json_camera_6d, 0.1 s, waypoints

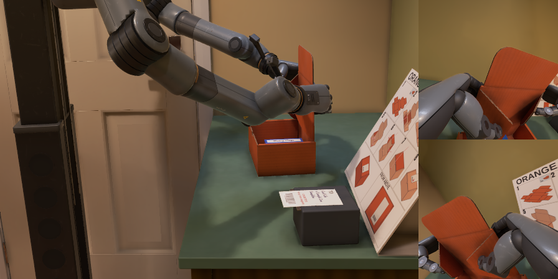R 250 -99 1458, 0 11 99, 99 -11 1, 21, tips 17 24 122, 25 61 123, 6 61 124, -14 61 121. L 243 -129 1587, 8 78 -62, -99 10 0, 40, tips 17 -9 123, 25 -67 125, 6 -63 125, -14 -62 121. Base. Camera 544, -4 -95 -31
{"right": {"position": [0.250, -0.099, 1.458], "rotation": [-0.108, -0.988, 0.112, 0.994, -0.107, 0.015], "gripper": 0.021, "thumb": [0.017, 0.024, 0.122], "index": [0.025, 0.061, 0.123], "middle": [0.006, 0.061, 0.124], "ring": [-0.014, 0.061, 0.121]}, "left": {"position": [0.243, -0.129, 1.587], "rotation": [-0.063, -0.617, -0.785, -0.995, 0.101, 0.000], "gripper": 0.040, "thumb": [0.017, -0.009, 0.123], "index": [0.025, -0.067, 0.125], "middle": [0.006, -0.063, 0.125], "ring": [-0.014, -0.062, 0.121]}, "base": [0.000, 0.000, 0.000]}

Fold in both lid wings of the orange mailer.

{"right": {"position": [0.251, -0.097, 1.458], "rotation": [-0.106, -0.988, 0.113, 0.994, -0.105, 0.014], "gripper": 0.000, "thumb": [0.018, 0.046, 0.116], "index": [0.024, 0.044, 0.118], "middle": [0.006, 0.047, 0.120], "ring": [-0.014, 0.059, 0.121]}, "left": {"position": [0.244, -0.128, 1.588], "rotation": [-0.068, -0.615, -0.786, -0.995, 0.102, 0.005], "gripper": 0.000, "thumb": [0.019, -0.043, 0.117], "index": [0.024, -0.050, 0.120], "middle": [0.006, -0.056, 0.121], "ring": [-0.014, -0.058, 0.120]}, "base": [0.000, 0.000, 0.000]}
